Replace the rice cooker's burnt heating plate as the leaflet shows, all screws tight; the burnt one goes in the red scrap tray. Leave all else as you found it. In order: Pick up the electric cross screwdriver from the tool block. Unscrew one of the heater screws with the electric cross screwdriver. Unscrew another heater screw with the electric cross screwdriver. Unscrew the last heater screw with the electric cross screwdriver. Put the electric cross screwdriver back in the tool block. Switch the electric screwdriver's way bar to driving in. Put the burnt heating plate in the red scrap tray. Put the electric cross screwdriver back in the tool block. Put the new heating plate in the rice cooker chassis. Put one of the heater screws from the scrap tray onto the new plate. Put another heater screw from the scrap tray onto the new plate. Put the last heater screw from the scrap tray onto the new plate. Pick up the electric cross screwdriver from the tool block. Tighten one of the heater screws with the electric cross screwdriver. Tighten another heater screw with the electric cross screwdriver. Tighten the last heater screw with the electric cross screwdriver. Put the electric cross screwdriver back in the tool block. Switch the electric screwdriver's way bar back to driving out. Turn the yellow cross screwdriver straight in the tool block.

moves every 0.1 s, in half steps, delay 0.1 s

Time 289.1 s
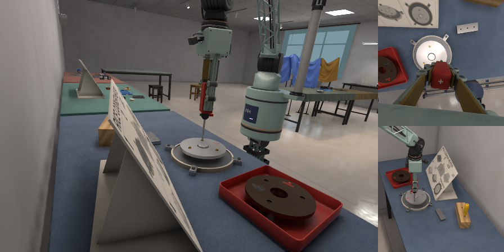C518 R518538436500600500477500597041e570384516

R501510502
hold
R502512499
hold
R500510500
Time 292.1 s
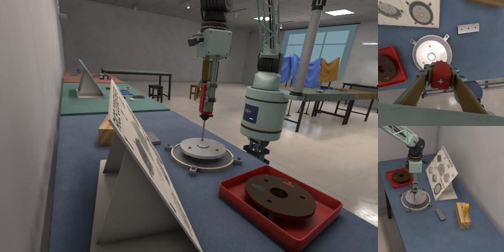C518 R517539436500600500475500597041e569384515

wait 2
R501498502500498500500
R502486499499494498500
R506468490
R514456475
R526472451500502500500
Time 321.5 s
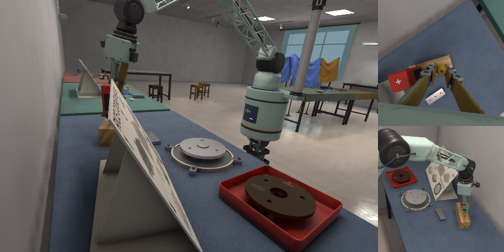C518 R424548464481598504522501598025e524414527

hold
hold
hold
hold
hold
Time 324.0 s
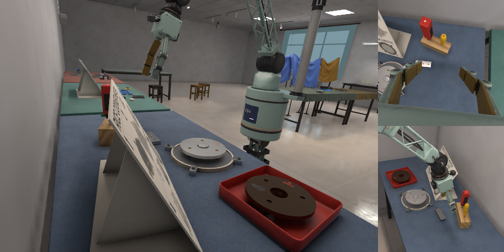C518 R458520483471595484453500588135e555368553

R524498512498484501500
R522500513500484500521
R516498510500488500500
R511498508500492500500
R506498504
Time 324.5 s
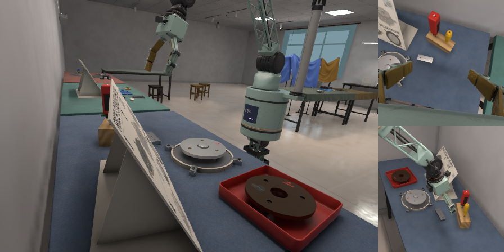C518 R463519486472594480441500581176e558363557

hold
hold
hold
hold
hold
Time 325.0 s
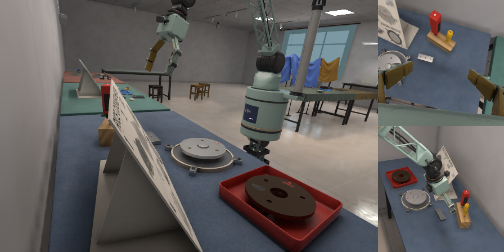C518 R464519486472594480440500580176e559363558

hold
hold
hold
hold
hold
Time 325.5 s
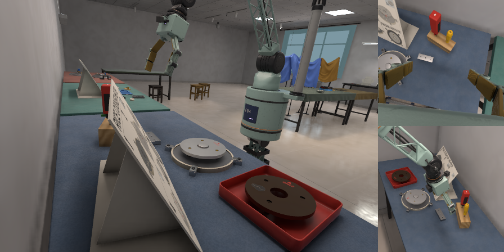C518 R464519486473594480440500580176e559363558

hold
hold
hold
hold
hold
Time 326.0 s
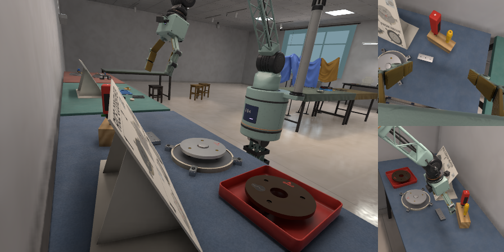C518 R464519486473594480440500580176e559363558

done
